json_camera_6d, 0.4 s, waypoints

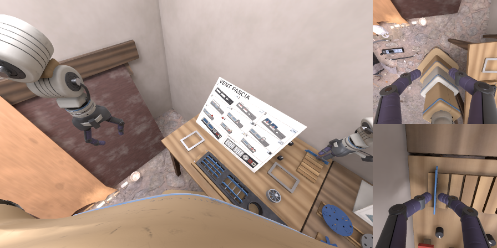R 684 159 634, 9 51 85, -74 61 -29, 11, tips 0 -14 146, 0 13 146. L -275 48 456, 0 58 81, 79 -50 36, 50, tips 0 34 146, 0 -33 147. Base. Camera 647, 0 -58 -81
{"right": {"position": [0.684, 0.159, 0.634], "rotation": [0.669, 0.605, -0.432, -0.738, 0.610, -0.288], "gripper": 0.011, "thumb": [0.000, -0.014, 0.146], "index": [0.000, 0.013, 0.146]}, "left": {"position": [-0.275, 0.048, 0.456], "rotation": [-0.614, -0.642, 0.460, 0.789, -0.498, 0.359], "gripper": 0.050, "thumb": [0.000, 0.034, 0.146], "index": [0.000, -0.033, 0.147]}, "base": [0.000, 0.000, 0.000]}

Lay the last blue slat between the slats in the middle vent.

{"right": {"position": [0.684, 0.164, 0.641], "rotation": [0.668, 0.606, -0.432, -0.738, 0.611, -0.287], "gripper": 0.011, "thumb": [0.000, -0.015, 0.147], "index": [0.000, 0.013, 0.146]}, "left": {"position": [-0.275, 0.048, 0.456], "rotation": [-0.614, -0.642, 0.460, 0.789, -0.498, 0.359], "gripper": 0.050, "thumb": [0.000, 0.034, 0.146], "index": [0.000, -0.033, 0.147]}, "base": [0.000, 0.000, 0.000]}
